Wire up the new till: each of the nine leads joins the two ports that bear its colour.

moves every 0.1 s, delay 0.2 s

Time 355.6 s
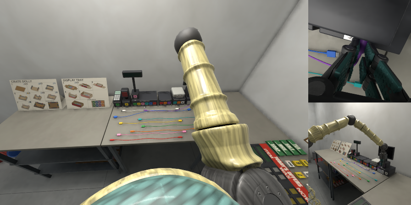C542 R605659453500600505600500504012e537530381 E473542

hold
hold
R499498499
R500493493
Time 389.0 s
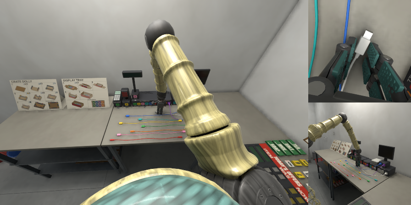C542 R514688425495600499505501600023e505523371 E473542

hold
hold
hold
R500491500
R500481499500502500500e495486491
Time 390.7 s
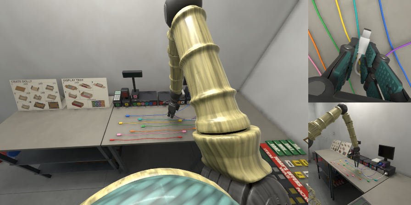C542 R539674401496600502553500585015e522502364 E473542

R552489500500517499500
R545487505500515499500
R530482517500514499500
R518478529500514499500
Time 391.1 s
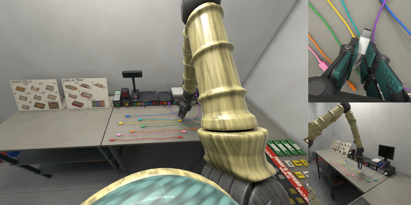C542 R562671400496600503573501568015e536501365 E473542

R513475540500515499500e461510501
R512474545500516500500e464515503
R512477544500516500500
R511483540500515500500
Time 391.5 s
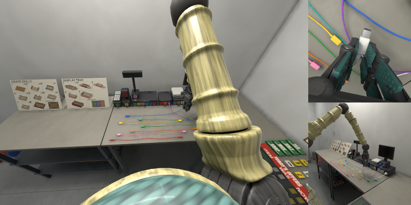C542 R571661414498600503587500550015e528502364 E473542

R508496531501512500500
R505510520501510500500
R503528510501512500500e498526516
R501541505501514499500
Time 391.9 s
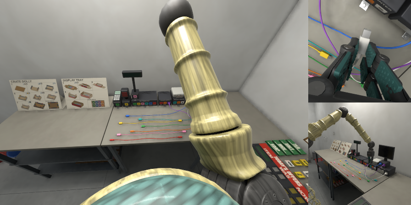C542 R575657431498600504596501529015e519512369 E473542

R499545506501514499500
R499541509500513500500
R499530510500509500500e500529513
R499519509e500519508
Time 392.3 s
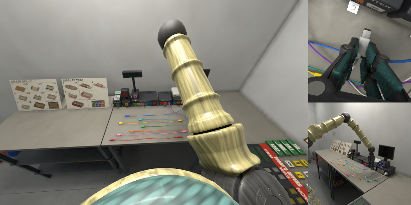C542 R576673434500600504599500511015e518523375 E473542

R499508504e502509504
Re501502501
hold
hold
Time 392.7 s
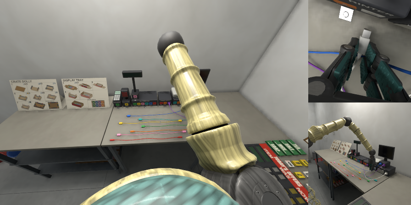C542 R576681437500600504600500505015e518533379 E473542

R499500504
R499499509
R499499511
R499500510
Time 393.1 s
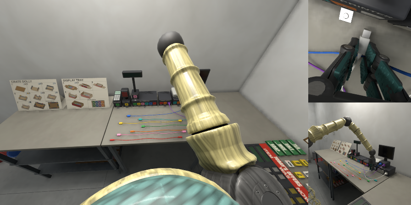C542 R575681439500600504600500505015e518534379 E473542

R499500507
R499499506
R499499506
R499499507
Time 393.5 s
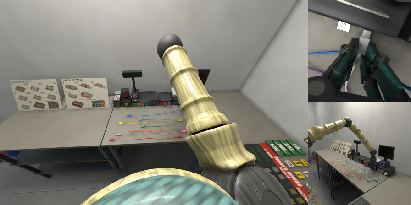C542 R575681442500600504600500505015e517536380 E473542

R499499509e499506502
R499499511501501500500e498507502
R499499510e499504501
R500500511502500500500e501503501
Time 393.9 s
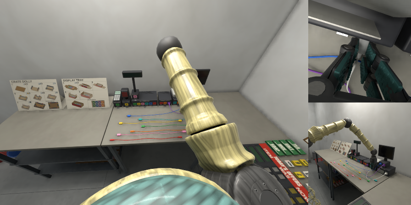C542 R575681445500600503600500505015e517538381 E473542

R500500510
R500499507
R500499502
R500499498
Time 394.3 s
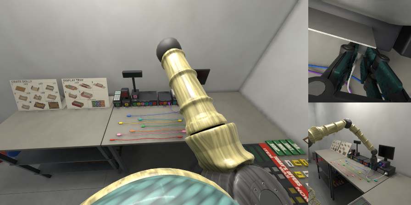C542 R575681446500600503600500505015e517539382 E473542

R500499497
R500499497
hold
hold
